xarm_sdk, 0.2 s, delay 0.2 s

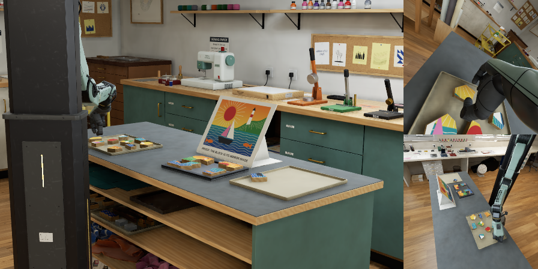R 731 50 38, 0 0 -100, 87 49 0, 28, tips 22 24 129, 22 89 131, 8 52 90, -13 49 80. Base. Camera -2019 -658 599, 98 7 -20, 7 -100 0
arm.set_servo_cartesian([730.5, 49.7, 38.1, -180.0, 0.0, 119.6])
arm.set_gripper_position(206)
arm.move_thumb(22.1, 23.6, 128.9)
arm.move_index(22.1, 88.7, 130.9)
arm.move_middle(7.9, 52.4, 89.6)
arm.move_ring(-13.3, 48.5, 79.7)
base.move(0.0, 0.0, 0.0)

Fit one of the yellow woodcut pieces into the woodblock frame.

arm.set_servo_cartesian([730.4, 50.6, 20.4, -179.9, 0.0, 119.6])
arm.set_gripper_position(207)
arm.move_thumb(22.1, 23.4, 128.9)
arm.move_middle(7.9, 52.5, 89.8)
arm.move_ring(-13.2, 48.5, 79.8)
